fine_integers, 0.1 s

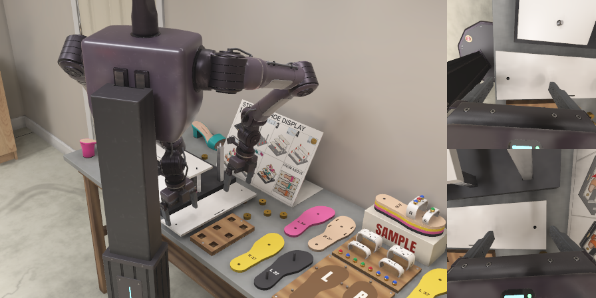R 407 -174 64, -6 17 -98, 86 -49 -14, 110. L 176 -36 58, 12 -7 -99, 86 -50 14, 110. Base. Camera -1193 -585 1106, 84 25 -48, 28 -96 1
40693,-17435,6373,-25686,-14773,-408,11000,17571,-3562,5846,26170,15036,1032,11000,0,0,0

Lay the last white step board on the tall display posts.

40756,-17468,6180,-25688,-14763,-475,11000,17547,-3613,5691,26182,15017,1026,11000,8,21,-1
